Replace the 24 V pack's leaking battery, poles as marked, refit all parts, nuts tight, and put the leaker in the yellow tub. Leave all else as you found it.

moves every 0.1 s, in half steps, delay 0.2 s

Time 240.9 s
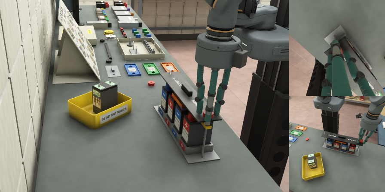C526 R547602436500600500415500447035e566513490

R500500500500390500500
R500500500500390500500
R500500500500392500500
R500500500500396500500
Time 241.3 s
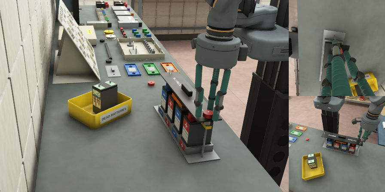C526 R547602436500600500483500402035e565514491

R500500500500414500500
R500500500500442500485
R500500500500490500500
R500500500500536500500
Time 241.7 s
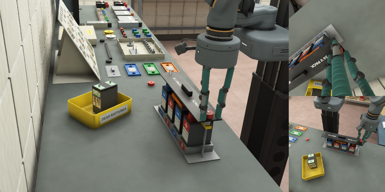C526 R547602436500600500544500410034e565514491

R500500500500576500500
R498500499500600500500
R498500499502608501500
R498500499502610501493
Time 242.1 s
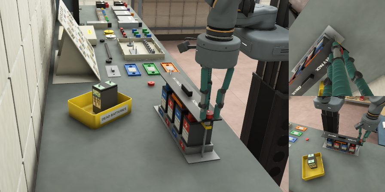C526 R547602436500600500497500400025e565514491

R498500499500612500504
R497500500500610500500
R497500500500610500500
R497500500500610500500
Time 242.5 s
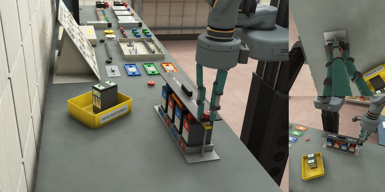C526 R547602436500600500424500435025e566513490

R497500500502610501500
R497500500502610501500
R497500500500610500500
R497500500500610500500
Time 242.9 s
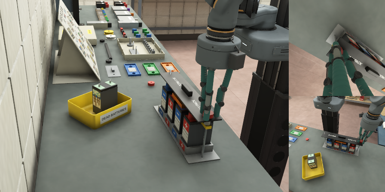C526 R547602436500600500401500513025e567513490

R499500502500612500500
R499498502502610501500
R499498502502610501500
R499498502500610500500
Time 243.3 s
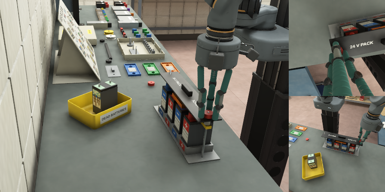C526 R547602436500600500443500582025e567512489

R499498502500610500500
R499498502500610500500
R499498502502610501500
R500498503502610501500
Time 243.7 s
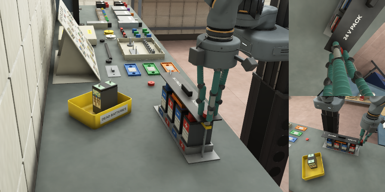C526 R547602436500600500523500597025e568511489

R500498503500610500500
R500498503500610500500
R500498503502608501500
R502498501500610500500
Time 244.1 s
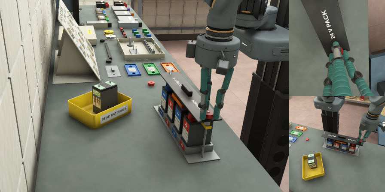C526 R547602436500600499588500548025e569510488

R500498500500610500500
R500498500501606498500
R500498500501588498500
R500498500500562500500
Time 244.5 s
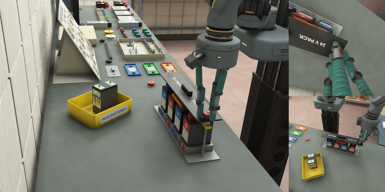C526 R547602436500600499595500469025e571510487

R500498500500532500500
R500498500500512500500
hold
hold
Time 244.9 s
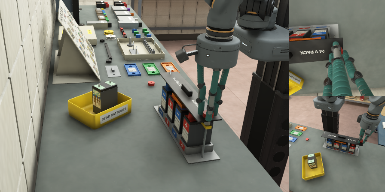C526 R547602436500600499581500442025e572510487

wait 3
R500496500
hold
hold
R500496500500500500516
hold
hold
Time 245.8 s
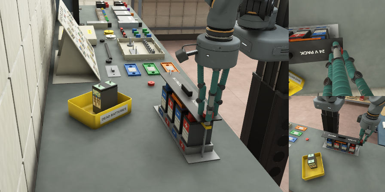C526 R547602436500600499581500442028e572510487

hold
hold
hold
hold
hold
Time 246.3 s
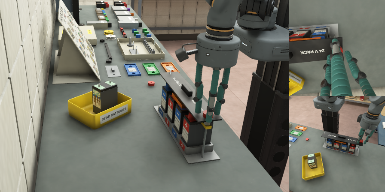C526 R547601436500600499581500442041e572510487

hold
hold
R500502500
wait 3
R499482504500488500500
R497466513500476500500
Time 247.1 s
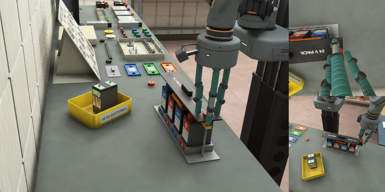C526 R547602436500600499581500442041e572510487

R492462529500470500500
R487466549500466500500
R481476569500464500500
R477488584501466498500
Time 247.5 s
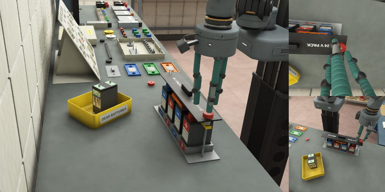C526 R545594443500600499592500461041e571503493

R476496593501466498500
R476500595501466498500
R476500595502466501500
R474500594502466501500
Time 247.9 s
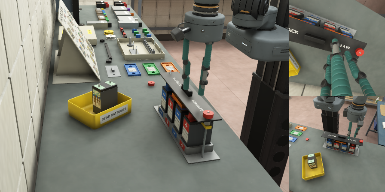C526 R540593462500600499599500486041e569494507

R476500593501464498500
R476502595501464498500
R474502594503466500500
R474500594503466500500
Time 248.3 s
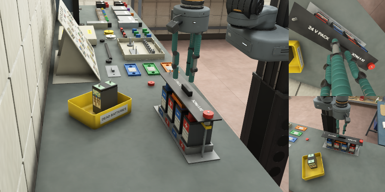C526 R534593483500600499599500513041e567488521

R476500593501466498500
R476504593500466500500
R474506594502464501500
R476508593503464500500
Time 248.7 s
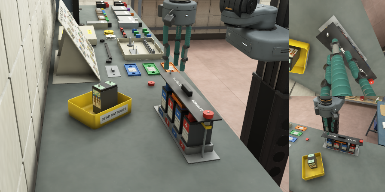C526 R528593503500600499592500539041e564485534

R476510593503466500500
R476514593501466498500
R477520591500464500500
R476526588502464501500
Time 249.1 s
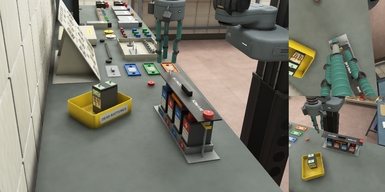C526 R522596524501600499579500562041e560483546

R476532588502466501500
R477540584500466500500
R481552576500466500500
R481562566502466501500
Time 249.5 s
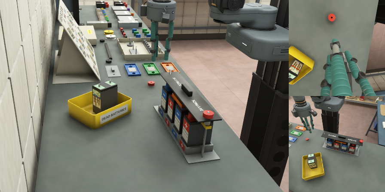C526 R516603543501600499559500581041e552485556

R485574552502464501500
R492580537502464501500
R497570520502470501500
R498552509500476500500
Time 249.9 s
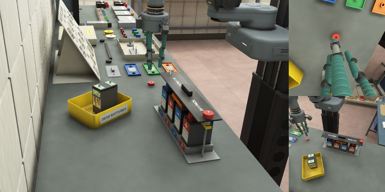C526 R513619555501600500536500593041e537492561

R499526502
hold
R501500498500500503500
hold
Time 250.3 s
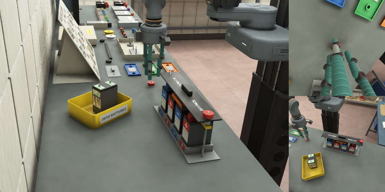C526 R513626556501600500525500597041e531497561

R500500500500500500500
hold
hold
R500512500
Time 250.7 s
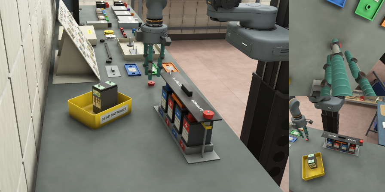C526 R513626556500600500525500597041e531496561

R500526500
R500532500
R500530500
R500524500
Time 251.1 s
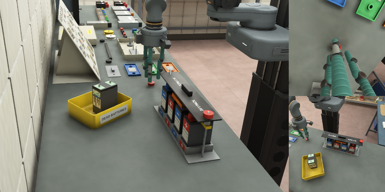C526 R513631556500600500525500597041e527500560

R500520500
hold
hold
R500500500
